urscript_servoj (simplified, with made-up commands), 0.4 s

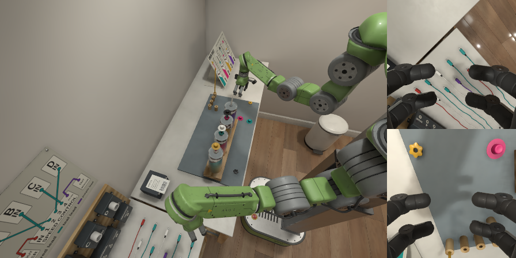R joints 35 0 60 38 138 123 25, 468 -468 152, 0 1 -100, 22 98 1, 43, tips 19 -29 131, 18 30 131, -18 29 130, -18 -29 130. L joints 27 -4 88 30 63 -151 -9, 485 406 305, 0 0 -100, -71 71 0, 35, tips 18 25 130, 18 -25 130, -18 -25 130, -18 25 130. Torso joints 828. Base. Camera 388 485 1022, 27 -53 -81, -93 -34 -8
right: servoj([0.6143, 0.0068, 1.0486, 0.6672, 2.4095, 2.1394, 0.4389])
right: rq_move(168)
right: set_thumb([0.019, -0.029, 0.131])
right: set_index([0.018, 0.030, 0.131])
right: set_middle([-0.018, 0.029, 0.130])
right: set_ring([-0.018, -0.029, 0.130])
left: servoj([0.4782, -0.0648, 1.5363, 0.5218, 1.0987, -2.6392, -0.1641])
left: rq_move(185)
left: set_thumb([0.018, 0.025, 0.130])
left: set_index([0.018, -0.025, 0.130])
left: set_middle([-0.018, -0.025, 0.130])
left: set_ring([-0.018, 0.025, 0.130])
set_torso([0.828])
set_base([0.000, 0.000, 0.0000])

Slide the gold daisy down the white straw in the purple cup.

right: servoj([0.7523, 0.0866, 0.8097, 0.6482, 2.5509, 1.8668, 0.4460])
right: set_thumb([0.019, -0.030, 0.131])
right: set_index([0.018, 0.030, 0.130])
left: set_index([0.018, -0.026, 0.130])
set_base([0.000, 0.000, 0.0002])
